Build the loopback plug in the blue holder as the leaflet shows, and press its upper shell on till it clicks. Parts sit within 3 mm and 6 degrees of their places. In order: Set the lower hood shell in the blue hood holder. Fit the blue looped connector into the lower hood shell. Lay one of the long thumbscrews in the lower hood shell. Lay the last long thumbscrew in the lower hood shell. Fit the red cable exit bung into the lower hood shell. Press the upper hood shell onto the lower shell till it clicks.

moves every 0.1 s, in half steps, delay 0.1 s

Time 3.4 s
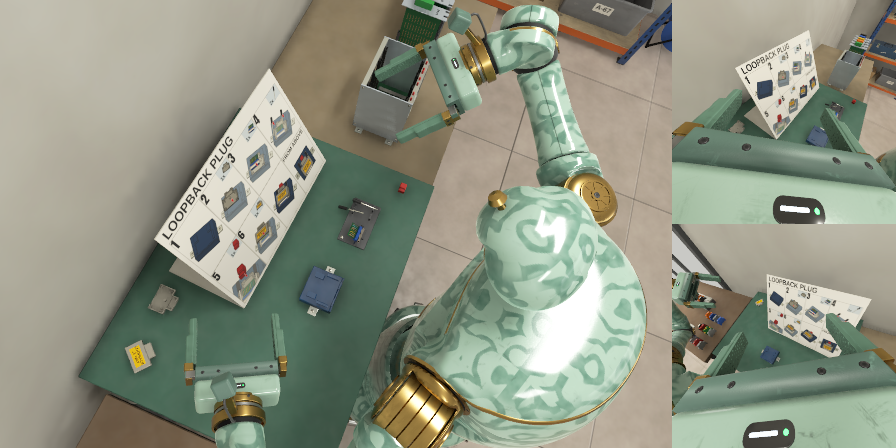C568 R534652363417552478476502597110e612674416 L478684286486536592599512511110e501726201

hold
R502494498 L502494500
R503478497e516472497 L503478497e504476491
R505460497e527450492 L503460497e509456486
R507446496500500502500e528440490 L503448495500500502500e511442483
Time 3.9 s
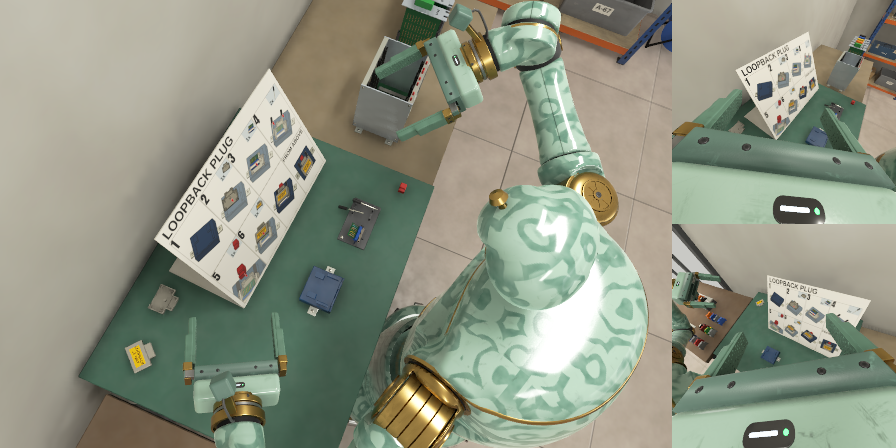C568 R534651363417552478476502597110e613672416 L478682286486536592599512511110e500724200

R504444499e522440489 L503444497e505438485
R498448502e518444488 L500446500e501440487
R498454500e514450491 L498452502e504446489
R498458500e514452491 L498458502e506448490
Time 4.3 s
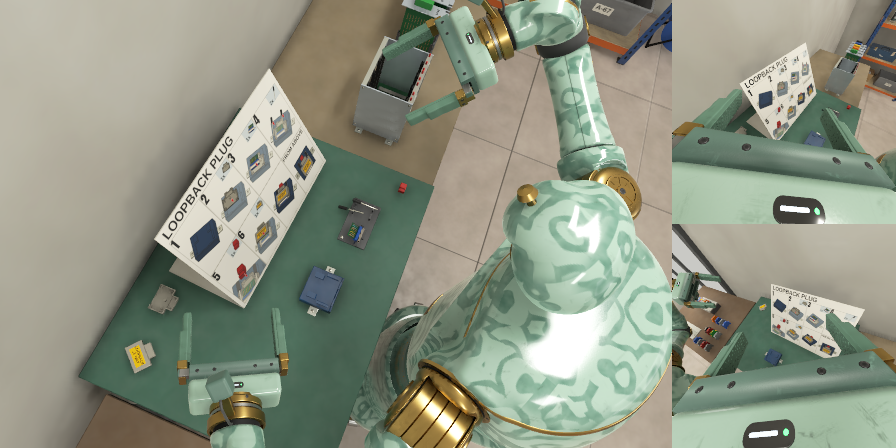C568 R535638363417551478475502597110e618660414 L478670285485536592599513511110e502711197

R498466502e517458492 L500464500e510456490
R499480504e515470495 L498480500e512470491
hold
L498500502500500498500
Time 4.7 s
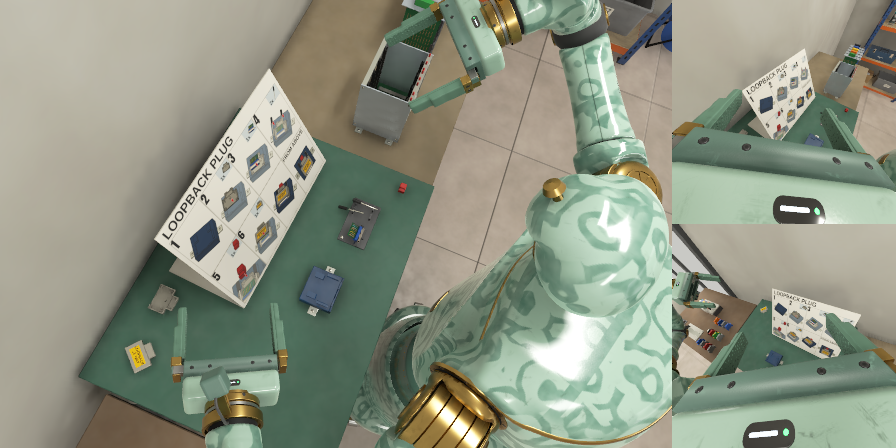C568 R535632363417551478475502597110e621651412 L478664286486536592599512511110e503701195

R500500500 L500498500
hold
R502498498
B499502499
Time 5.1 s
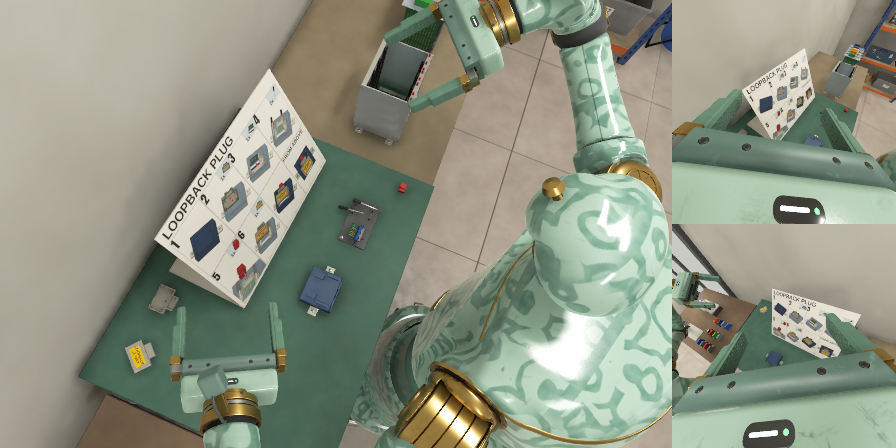C568 R534633364417551478475502597110e621651412 L477664286486536592599512511110e503701195

B495507494
B490515488
B486523482
B482530478
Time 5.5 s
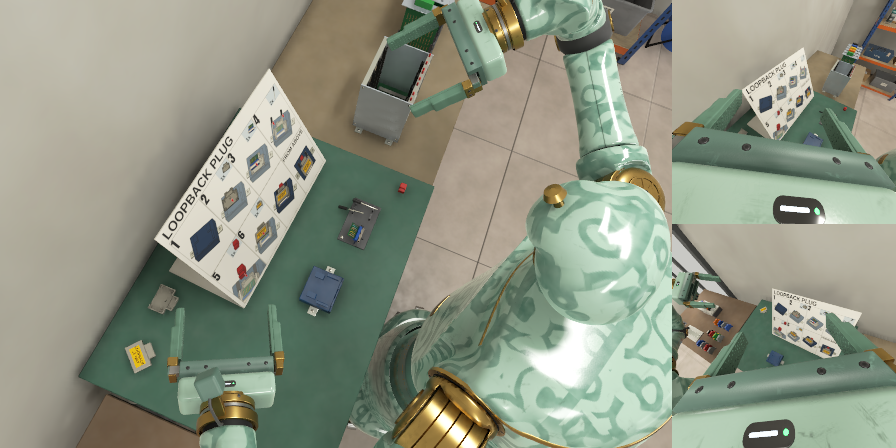C568 R536633361416551480478502597110e623651408 L477664284488536592599512508110e501701193

B480534475
B478536472
B478537472
B479536473
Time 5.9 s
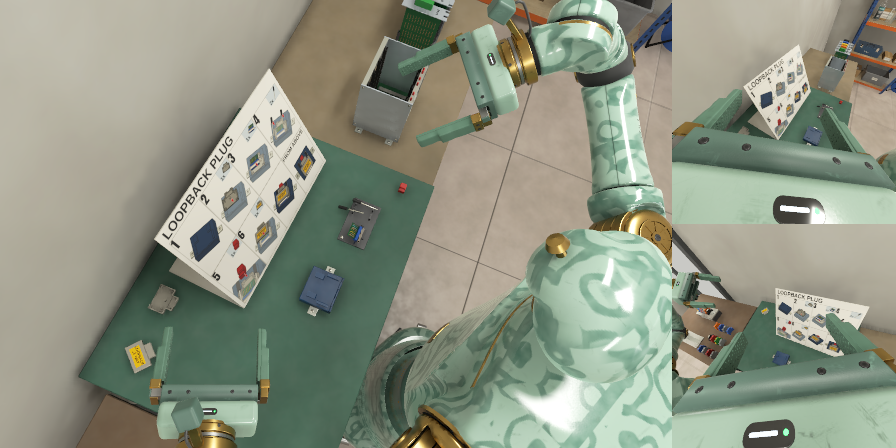C568 R538632349415551486485502599110e629651391 L474664277495536593599512501110e492701185

B481531476
B484526480
B488519486
B493511492
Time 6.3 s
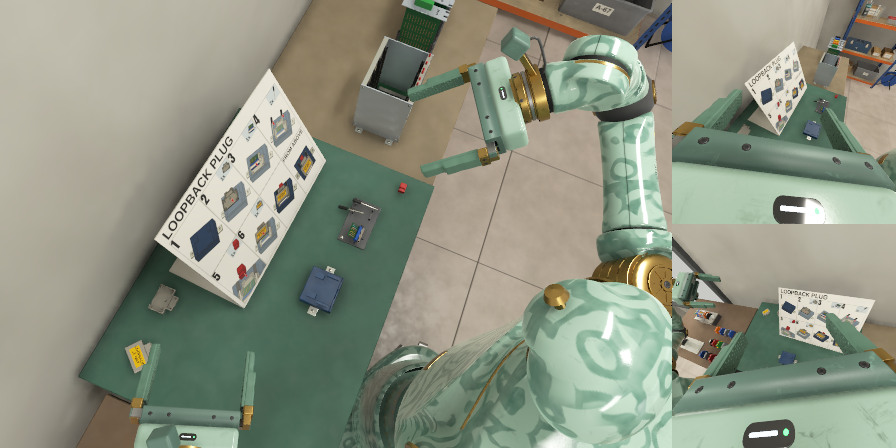C568 R540632338415551492492502600110e633651374 L471664271501536593599512494110e482701178

hold
hold
hold
hold
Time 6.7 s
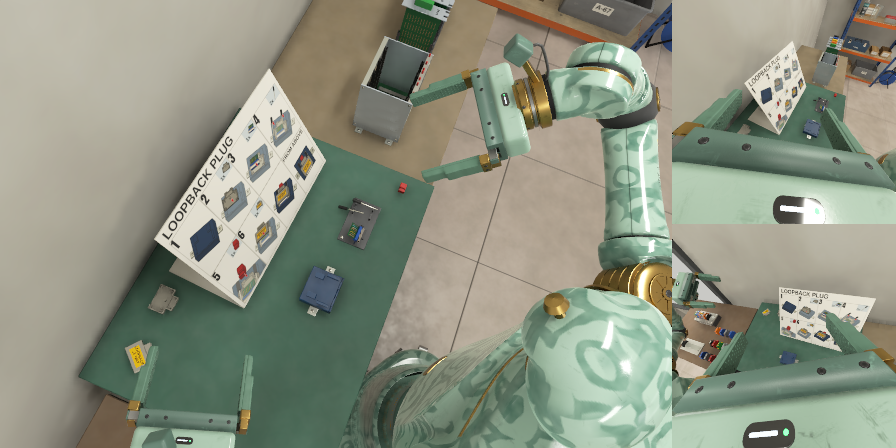C568 R540632337414551493492502600110e634651370 L470664270502536593599512494110e480701176

hold
hold
hold
hold
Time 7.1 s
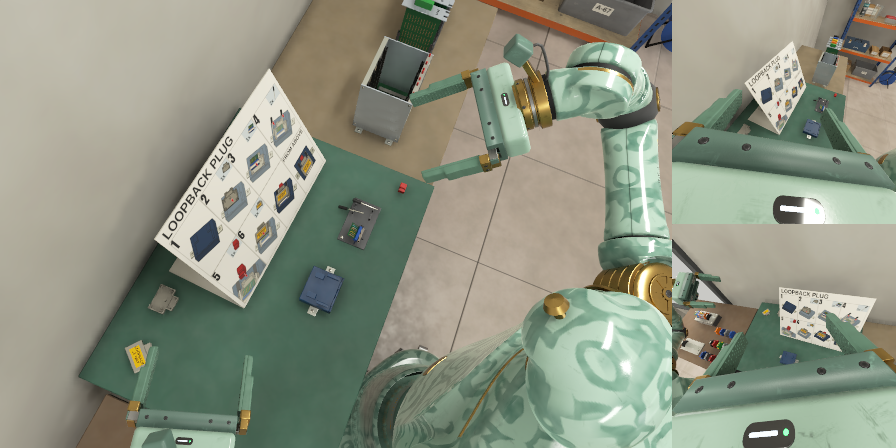C568 R540632337414551493492502600110e634651370 L470664270502536593599512494110e480701176

L502498502500500498500
L509498504501504494500
L519496510503506487500
L530494516504510479500
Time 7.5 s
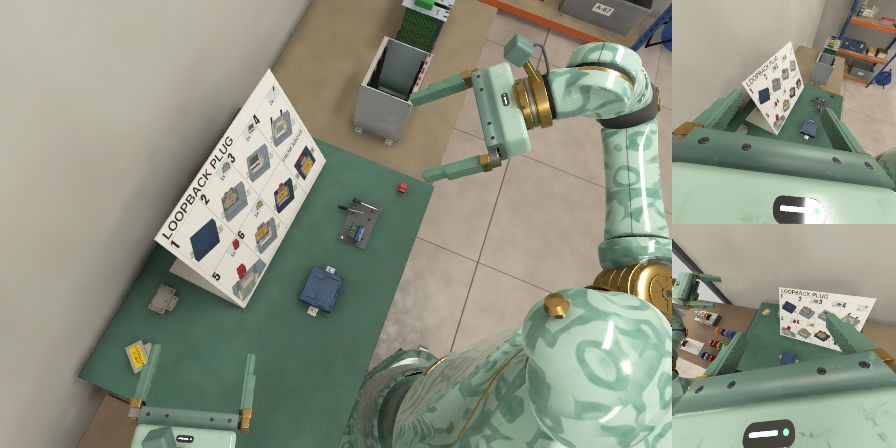C568 R540632337414551493492502600110e634651370 L471664271503536593599510493110e480701177

L539492520504514471500e491492506
L548490522502518461500e489488505
L557486525500520453500e487488507
L563480525498522443500e485488514
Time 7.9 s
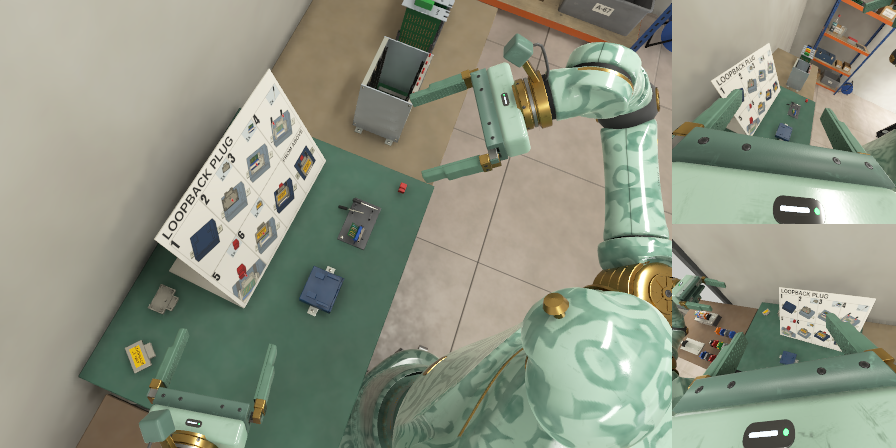C568 R540632337414551493492502600110e634651370 L479662275519531593598489483110e478700178

L569474524496522433500e485488514
L568470522490524426500e483486514
L565464518484526418500e481484516
L561458515478526409500e483482516
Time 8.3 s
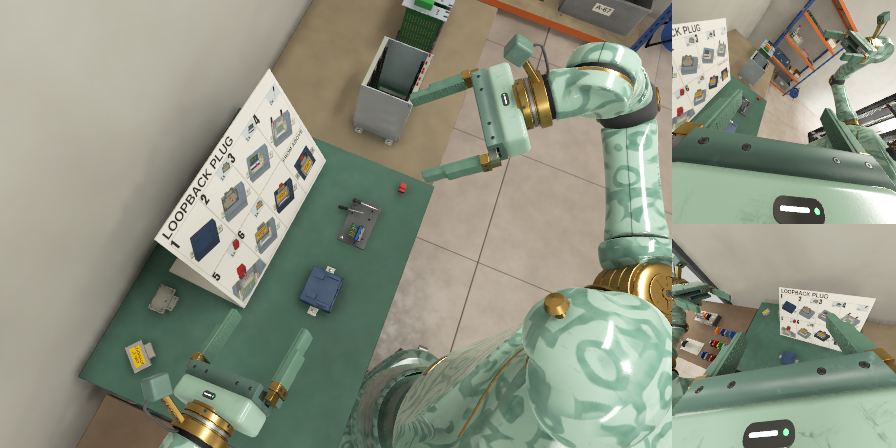C568 R540632337414551493492502600110e634651370 L493658280546520587579446471110e475696181

L550454516470526402500e483480514
L537452519463524396500e483476516
L522452524453524389500e484476512
L502454530446522383500e486474511
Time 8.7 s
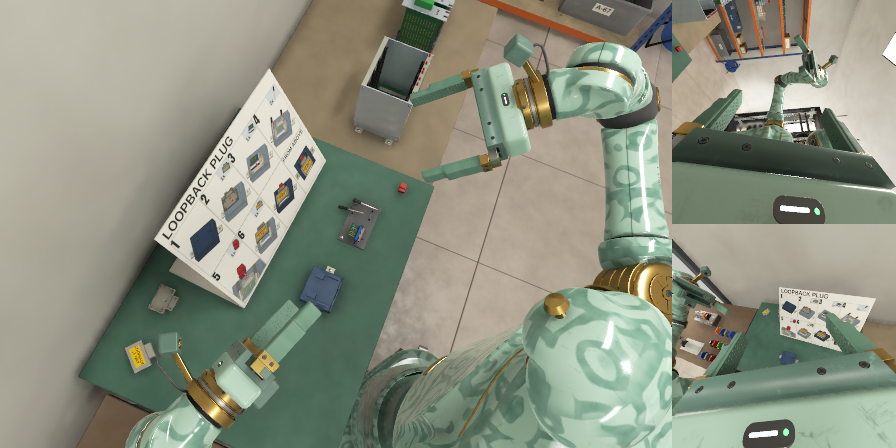C568 R540632337414551493492502600110e634651370 L504647285568493573509402482110e471691184

L482462539439520380500e487476507
L463476547432518378500e488472509
L445492557428516375500e489470506
L430512562425512371500e492470500
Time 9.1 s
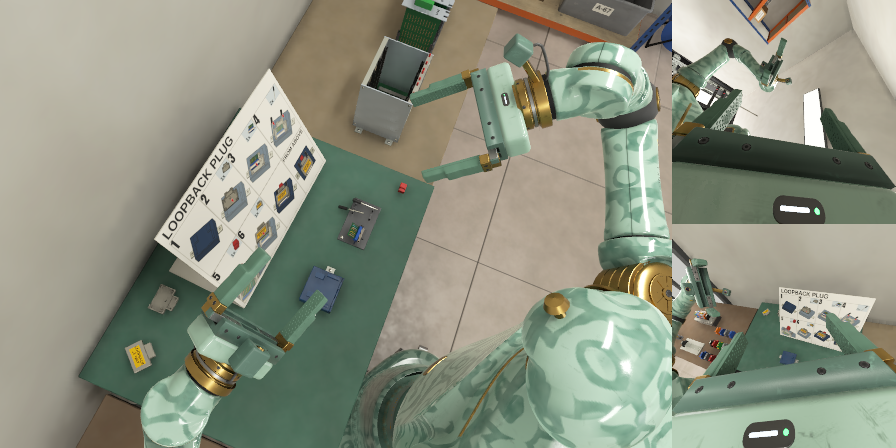C568 R540633337414551493492502600110e634651370 L499641294560468573431433528110e468686186

L418536563425508371500e495470495
L407562561425502371500e497472495
L401586554426496369500e499472494
L403610542428490368500e501474487
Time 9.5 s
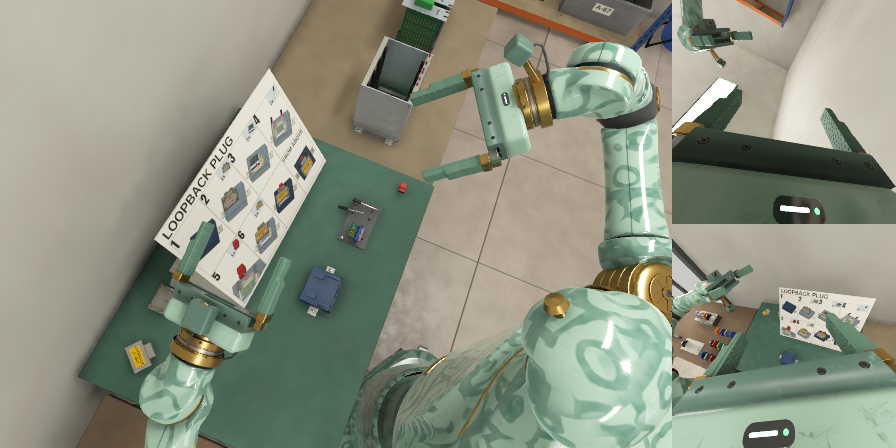C568 R540632337414551493492502600110e634651370 L481651307532469589416534542110e467680186

L407628524433486371500e503472485
L415640506435480373500
L424646490441474378500
L437648473446470383500
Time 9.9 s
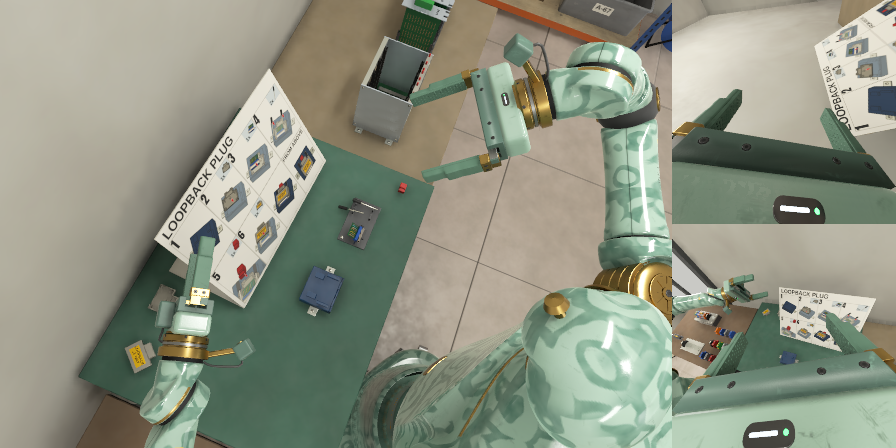C568 R540632337414551493492502600110e634651370 L465675311507495600471595507110e467674183

L452644457449466388500
L468634446453464398500
L479622439459462407500
L490610437463462414500
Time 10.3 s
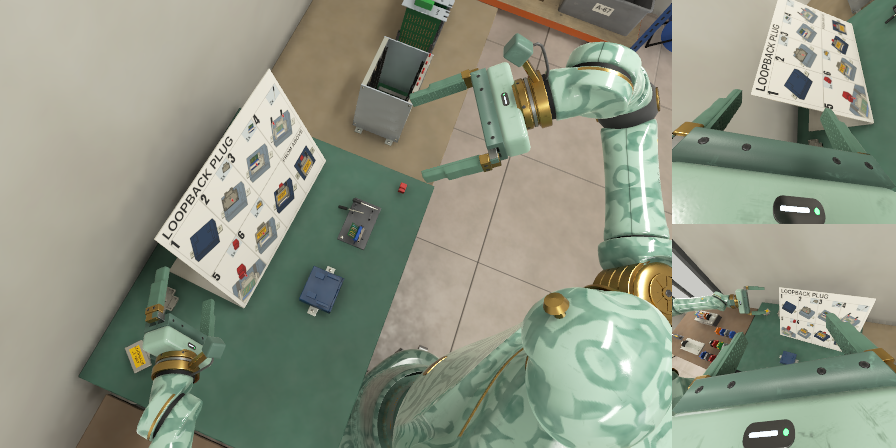C568 R540632337414551493492502600110e634651370 L455705302495533594551582474110e469672180

L499596437466464421500
L508580441471466431500
L511566446475470442500
L512552452480474453500
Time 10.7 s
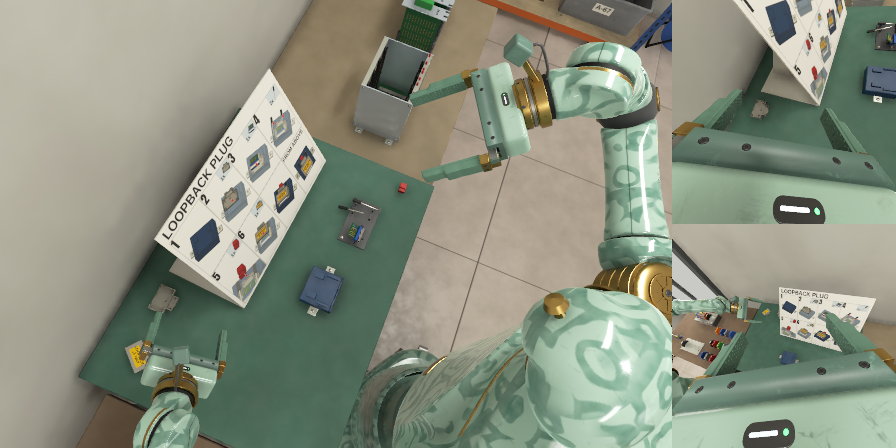C568 R540632337414551493492502600110e634651370 L455726289498558581592533479110e470669177

L512540463484480463500e507494492
L510528471488484472500
L506516482492490481500
L504506491
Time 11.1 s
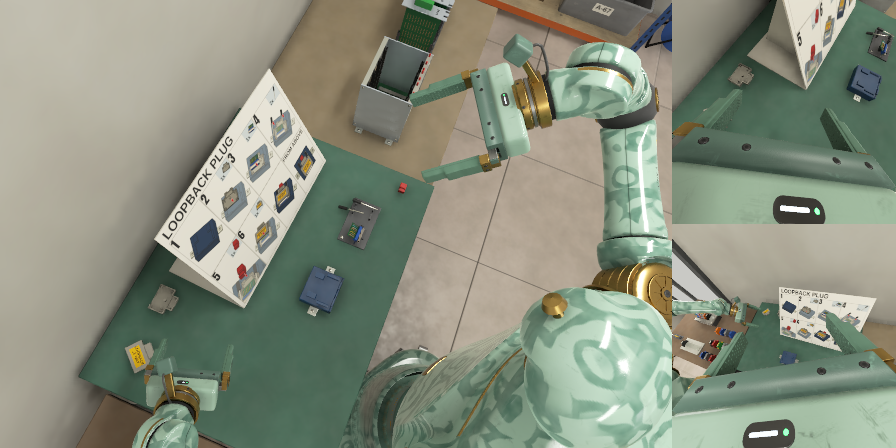C568 R540633337414551493492502600110e634651370 L458735281503568573600503493110e471667176

hold
L502500500
L502500500500500500500
hold
L495500505500500500460
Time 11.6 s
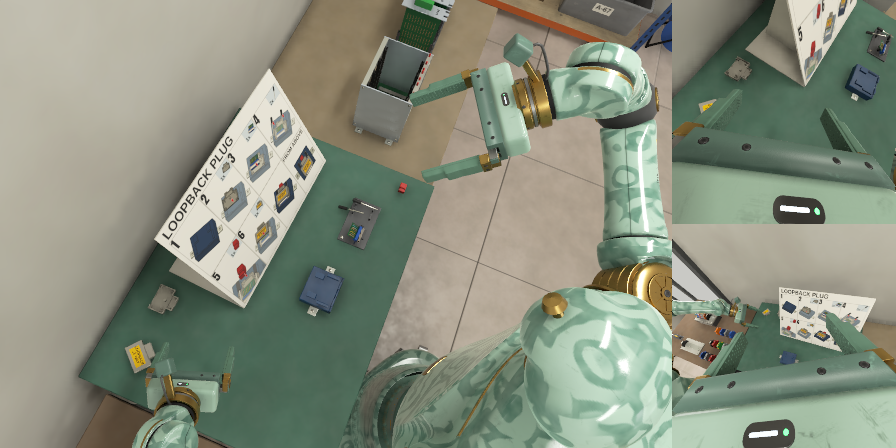C568 R540632337414551493492502600110e634651370 L458736280505569572600499494110e471667176

L486502513498500500460
L478504523492502500475
L468508534482506502500
L465510538474508502500
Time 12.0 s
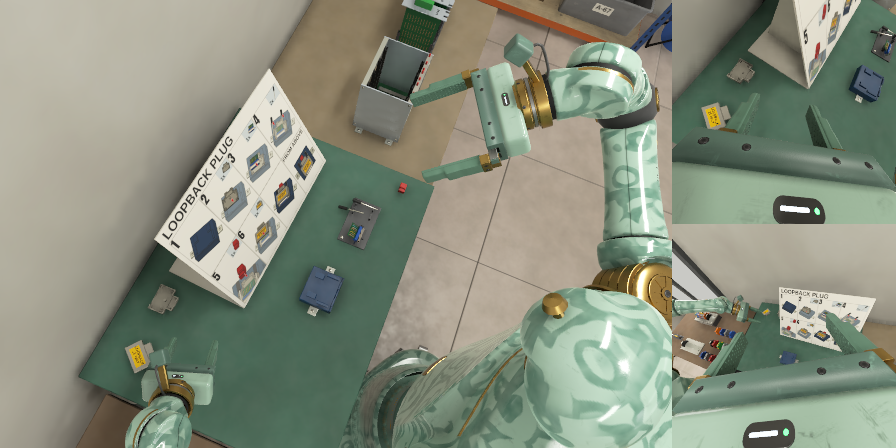C568 R540632337414551493492502600110e634651370 L455737283506572569600499493064e470671178

L465510536472510502500
L466512534474508504500e474532569
L460516541474512504500e470520588
L446520555475516506500
